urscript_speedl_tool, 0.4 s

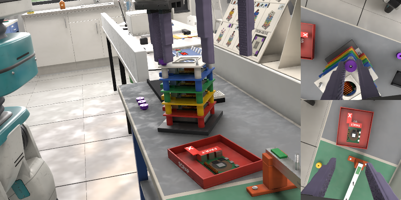R 118 130 631, 0 100 0, 92 0 38, 64. L 13 183 912, 0 100 0, -62 0 79, 25. Base. Camera 379, -3 30 95, 99 11 0

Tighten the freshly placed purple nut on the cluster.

speedl(in_tool([0.000, 0.000, 0.000, 0.00, 0.00, 0.00]), a=5) # right
rq_move(128) # right
speedl(in_tool([0.000, 0.000, 0.000, 0.01, 0.00, 2.22]), a=5) # left
rq_move(214) # left
set_base([0.000, 0.000, 0.000])
